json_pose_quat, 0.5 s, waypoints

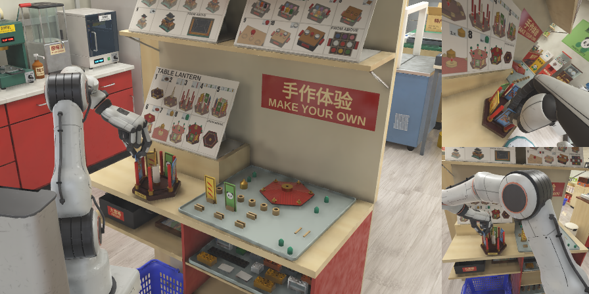R 629 71 144, 1 -11 -99, 7 -99 11, 0, tips 22 56 176, 34 77 178, 9 77 177, -14 61 79, -31 59 72. Base. Camera -814 -572 831, 90 21 -39, 22 -97 0
{"arm": {"position": [0.629, 0.071, 0.144], "rotation": [0.058, 0.998, 0.034, 0.002], "gripper": 0.000, "thumb": [0.022, 0.056, 0.176], "index": [0.034, 0.077, 0.178], "middle": [0.009, 0.077, 0.177], "ring": [-0.014, 0.061, 0.079], "little": [-0.031, 0.059, 0.072]}, "base": [0.000, 0.000, 0.000]}

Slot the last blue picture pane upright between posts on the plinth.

{"arm": {"position": [0.630, 0.070, 0.140], "rotation": [0.048, 0.998, 0.032, 0.016], "thumb": [0.022, 0.063, 0.174], "index": [0.033, 0.073, 0.177], "middle": [0.009, 0.073, 0.176], "little": [-0.030, 0.059, 0.072]}}
